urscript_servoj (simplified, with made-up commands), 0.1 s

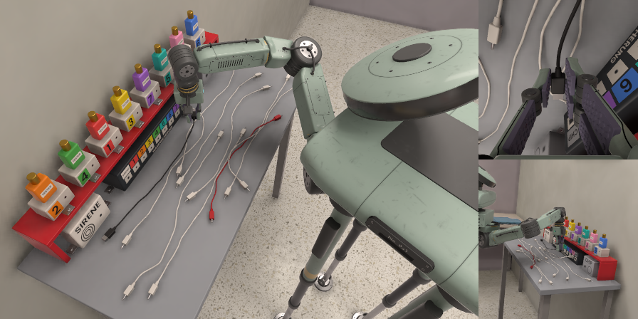R joints 39 112 -75 105 106 -101 109, 683 118 77, 13 -10 -99, 64 77 0, 16. Torso joints 601. Base. Camera -11 538 894, 45 -40 -80, -67 -74 0
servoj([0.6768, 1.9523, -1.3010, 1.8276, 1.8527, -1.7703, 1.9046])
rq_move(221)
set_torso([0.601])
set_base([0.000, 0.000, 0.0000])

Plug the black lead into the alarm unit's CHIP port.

servoj([0.7558, 1.9190, -1.2425, 1.9002, 1.8480, -1.7847, 1.7402])
rq_move(255)
set_base([0.000, 0.000, 0.0004])
